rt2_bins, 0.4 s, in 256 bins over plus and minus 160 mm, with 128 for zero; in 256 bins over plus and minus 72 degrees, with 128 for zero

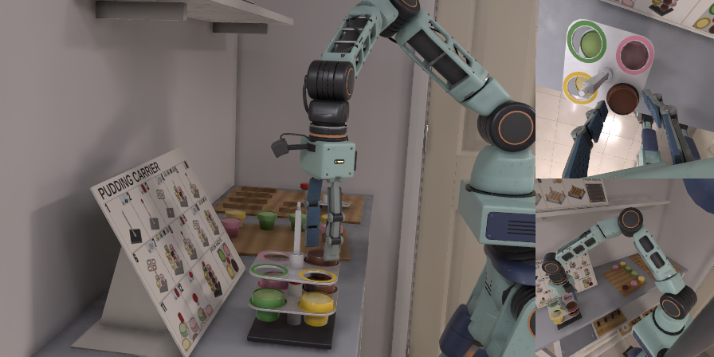R 407 359 148, 1 0 -100, 48 -88 0, 67. Base. Camera 368 1407 474, 13 -97 -20, -99 -14 3

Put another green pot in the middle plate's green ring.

0 146 71 147 128 128 127 131 128 128 128
